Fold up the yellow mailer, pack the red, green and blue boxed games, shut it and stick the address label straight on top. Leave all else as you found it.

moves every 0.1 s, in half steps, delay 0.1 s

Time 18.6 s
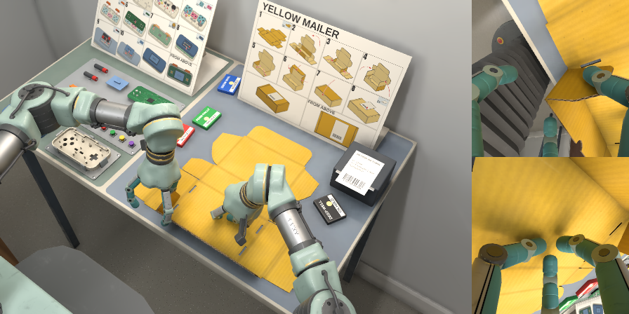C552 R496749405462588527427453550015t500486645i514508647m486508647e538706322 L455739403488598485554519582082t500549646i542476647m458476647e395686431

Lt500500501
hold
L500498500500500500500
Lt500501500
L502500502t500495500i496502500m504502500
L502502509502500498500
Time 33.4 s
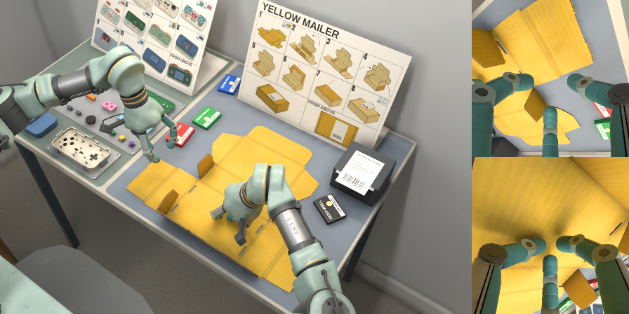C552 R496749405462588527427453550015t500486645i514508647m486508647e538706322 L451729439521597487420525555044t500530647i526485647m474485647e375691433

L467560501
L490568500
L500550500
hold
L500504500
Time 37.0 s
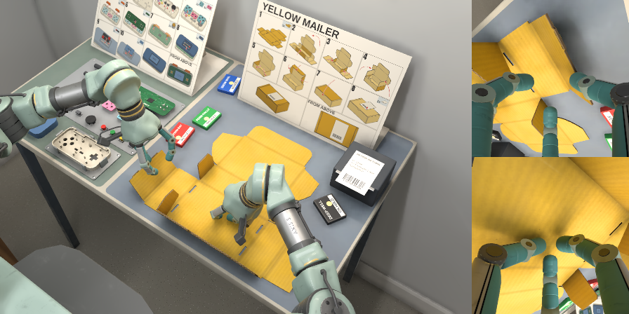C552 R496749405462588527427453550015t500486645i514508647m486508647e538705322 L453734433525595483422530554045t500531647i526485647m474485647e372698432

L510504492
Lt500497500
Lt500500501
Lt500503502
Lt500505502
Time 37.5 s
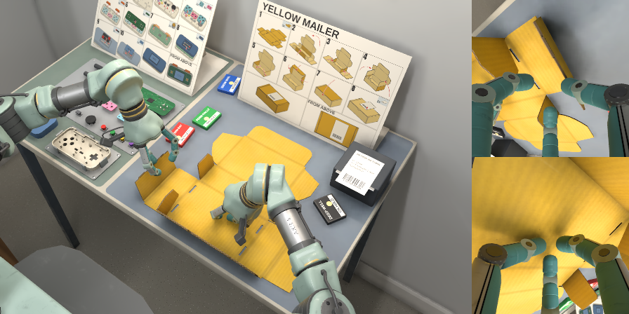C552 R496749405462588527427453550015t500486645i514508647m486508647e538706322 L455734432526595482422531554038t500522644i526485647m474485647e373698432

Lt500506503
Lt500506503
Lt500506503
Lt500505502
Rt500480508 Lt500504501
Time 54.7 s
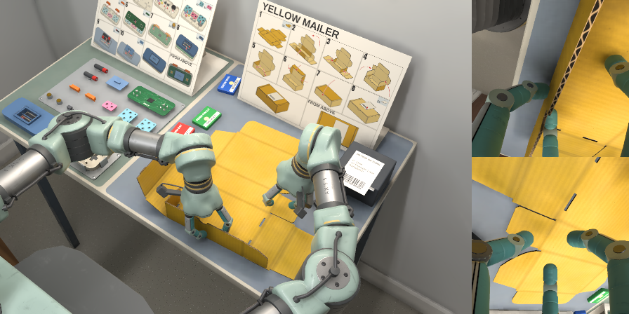C552 R530739408477596514417474549044t500470646i526515647m474515647e537685331 L484747392506598483472518594060t500573646i508495644m472484646e414698422

R509552498
R500538502498500498500
R495520503
hold
R489504504
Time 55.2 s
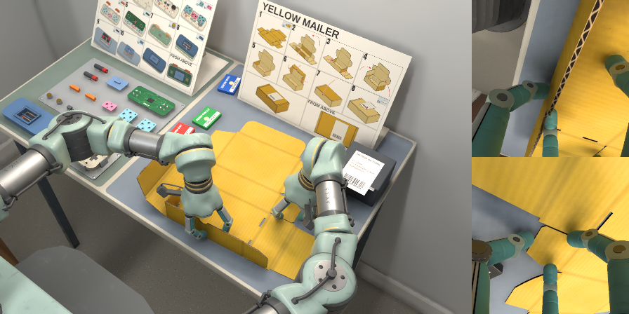C552 R535749407481597511415478549043t500471646i526515647m474515647e536690331 L484747392506598483472518594060t500573646i508496644m472484646e414698422

R484504507t500499501
R479504510
R479504512
R481504510t500499501
R484506509
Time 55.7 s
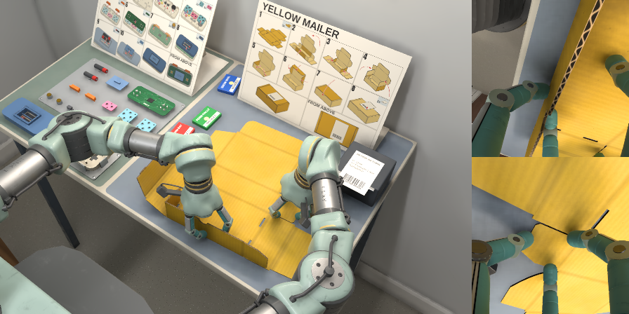C552 R533749408482598511415479549044t500470646i526515647m474515647e536689332 L484747392506598483472518594060t500573646i507496644m472484646e414698422

R487506505
R489504504t500502500
R489500502t500503500
R491494502501500504500
R491488502t500504500
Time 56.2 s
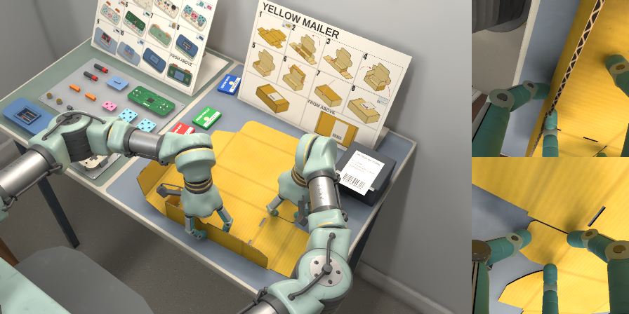C552 R532749409482598511415479549046t500467647i526515647m474515647e535689333 L484747392506598483472518594060t500573646i507496644m472484646e414698422

R491482502503500507500t500506499
R489474504
R487468503503500507500t500508498
R482462506503500507500 Li509495504
R477460509505500507500t500508498 Li516491506m500499500
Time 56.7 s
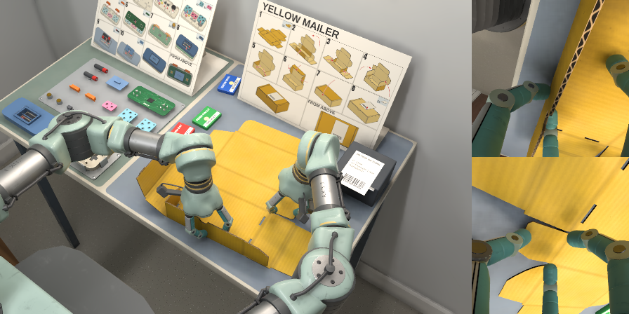C552 R531745409480597512416476548046t500467648i526515647m474515647e536688332 L484747392506598483472518594059t500574646i507496644m472484646e413698422

R470460514504500509500 Li518489507
R466464517504500509500 Li511494503
R479474512503500507500t500499500 Li498501499
R489486506t500496501 Li492505497
Li491505497
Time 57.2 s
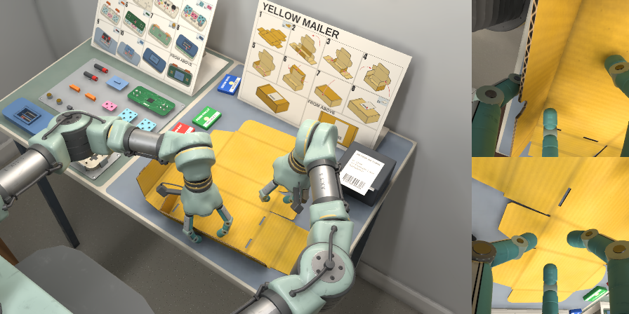C552 R526738412474595515417470548041t500474646i526515647m474515647e535685333 L484747392506598483472519594071t500572646i522487650m472484646e413698422

hold
R498498500t500499500 Li495503498
Li492505497
Li490506496
R498498500 Li489506495
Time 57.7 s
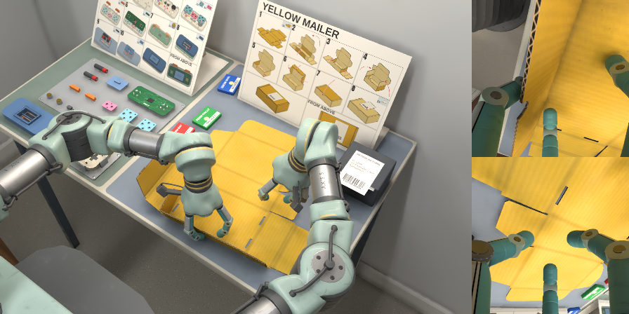C552 R526737412474595515417469547044t500470647i526515647m474515647e535685333 L484747392506598483472518594066t500573646i515491647m472484646e413698422

Li490505495
R498498500 Li492503496
hold
hold
hold
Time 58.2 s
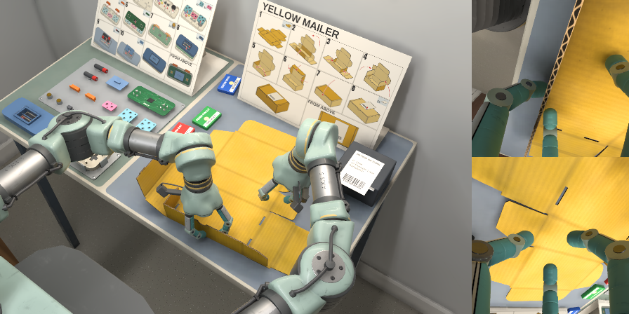C552 R526737412474595515417469547044t500470647i526515647m474515647e535685333 L484747392506598483472518594062t500573646i510495645m472484646e413698422

L494524499491498504500
L497526497494498507500
L497530495499498512500
R500498498 L499532496501498515500
R506500491498502498500 L497532495501498516500
R514500483497504495500 L497530497501498515500
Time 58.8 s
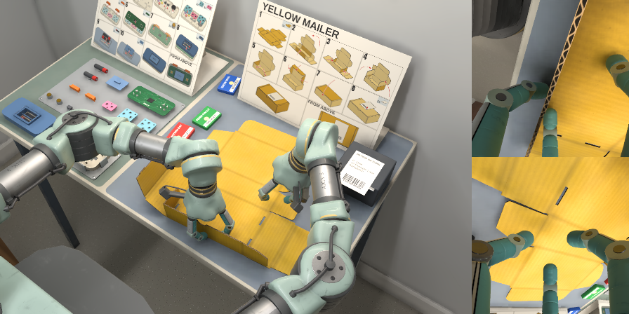C552 R526737412474595515417469547044t500470647i526515647m474515647e535685333 L484749392500599489471511595061t500574646i508495644m472484646e418695420

R519500478497506493500 L496528499499498512500
R522500476497506493500 L494526501496498509500
R522500476497506495500 L491526502494500507500i511495505m500501503
R524500476495506495500 L489524502495504505500i517493506m501502504
R522500476495506495500 L488524499495506505500i520492506m503504503
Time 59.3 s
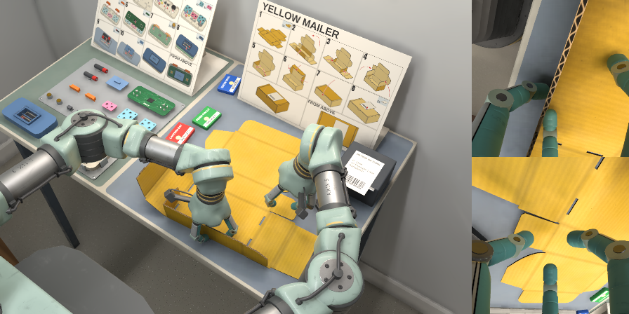C552 R530737407478596514418474551044t500470647i526515647m474515647e538684329 L485750391492599494470504595062t500575646i509494645m472483644e423693417

R519500478495506493500 L484526499495510505500i504498501m505505503
R514506483 L482526498495510505500i494502498m505506503
R506512493498502498500 L480526498496512507500i490504497m506506503
R500518498500502500500 L480526498496510507500
R498518502 L480526498496508507500
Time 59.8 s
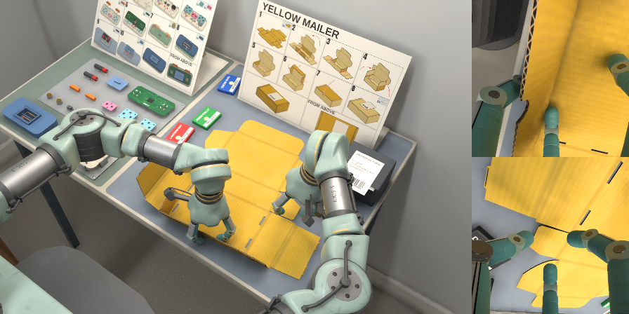C552 R535739403482598513419478555044t500470647i526515647m474515647e540684325 L485750391493600493476505597066t500575646i517490648m475488646e422693418

R498512500
hold
L486526499
R496498501 Li499500499m491484501
Lm494479501
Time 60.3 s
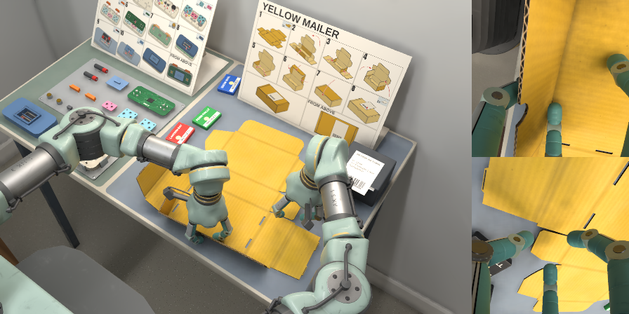C552 R535741403482597513420478555044t500470647i526515647m474515647e541686325 L484750391493600494480504598060t500575646i515492647m478494645e422692418

R497500505500498500500 L486524499494500507500m494478501
R499504522500490500500 Lm490476502
R500510539500482500500 L489522496m488474503
R498524536500482500500
R497538522
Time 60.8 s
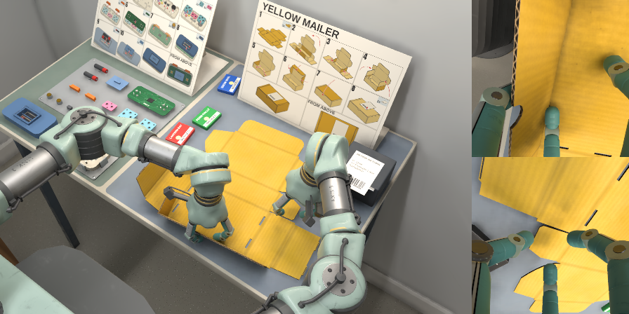C552 R535742406481597512417477551044t500470647i526515647m474515647e538685329 L483750392491600497480501598060t500571647i514492646m475488643e422691418

R497542505
R498534500
R496518499
R496506501
R489504504
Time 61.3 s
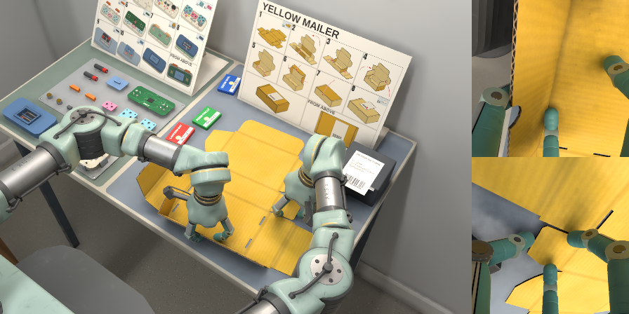C552 R535749409480597511415477547043t500471646i526515647m474515647e535689333 L483750392491600497480501598061t500571647i514492646m475487643e422691418

R487504505
R482504508500500500500t500498501
R479506510
R479506510
R480508508
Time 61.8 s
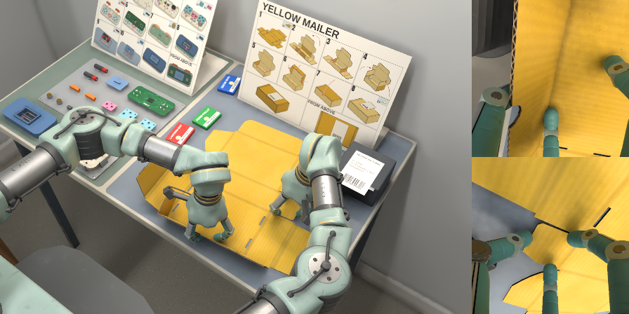C552 R533749410481598511415478548045t500468647i526515647m474515647e535689334 L483750392491600497480501598061t500571647i514492646m474487643e422691418

R487506503t500502500
R489504502t500503500
R492500500t500504500
R492494500
R492488500501500504500t500505499
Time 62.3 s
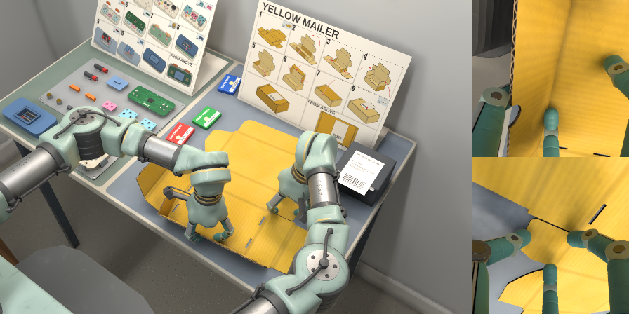C552 R532749411482598511415479548046t500467647i526515647m474515647e534689334 L483750392491600497480501598061t500571647i514492646m474487643e422691418

R491482502503500505500t500506499
R489472502503500507500t500507498
R487468503503500507500t500508498
R480464506503500507500
R476462509505498507500t500509497
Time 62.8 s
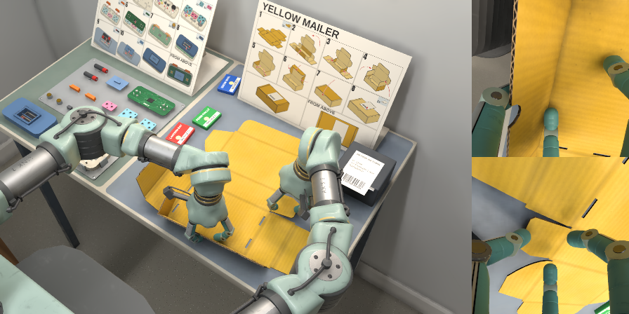C552 R531744411479597512415476548046t500466648i526515647m474515647e535687334 L483750392491600497479501598061t500571647i514492646m475487643e422691418

R468460514504498509500t500510497
R464462517504500509500t500511497
R468474514502500509500t500511497
Rt500511497
hold
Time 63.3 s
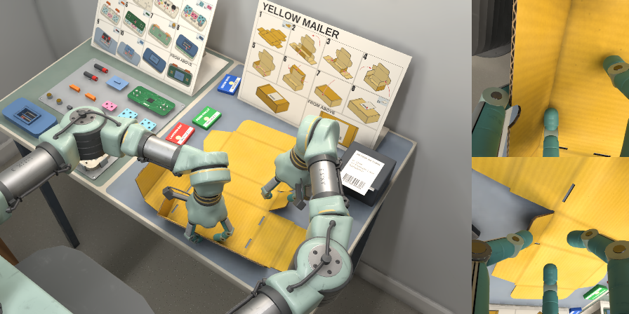C552 R527736413475596515416471547044t500470646i526515647m474515647e534683335 L483750392491600497479501598061t500571647i514492646m474486643e422691418

hold
R489508502t500503500
Rt500500501
Rt500497502
Rt500495503
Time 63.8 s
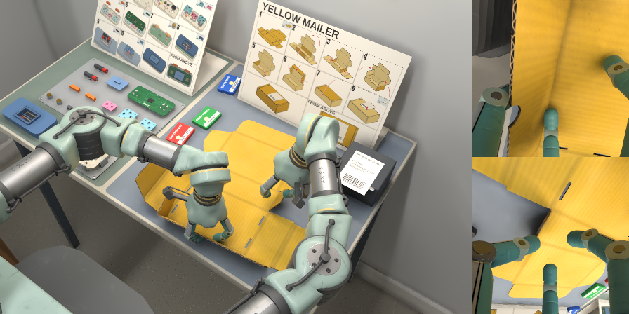C552 R527736414474596515417471547038t500478643i526515647m474515647e534683335 L483750392491600497479501598061t500571647i514492646m474486643e422691418

R492508500502500502500t500493504
R496498501504498509500t500493504
R503488503507496516500t500495503
R515492495507496516500t500498501
R529502488
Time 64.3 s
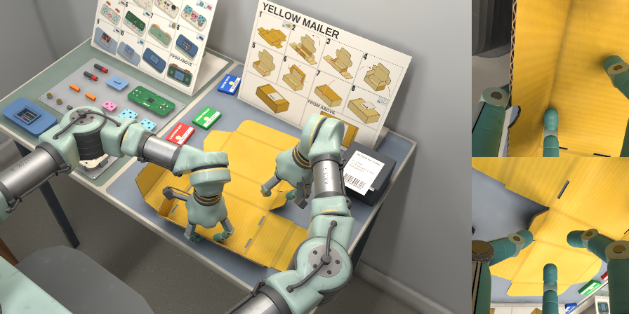C552 R527735414469594516418465545045t500469648i526515647m474515647e534683335 L483750392491600497479501598061t500571647i514492646m474486643e422691418

R540528478t500501499
R542550474
R535566479t500501499
R523564487
R505546497
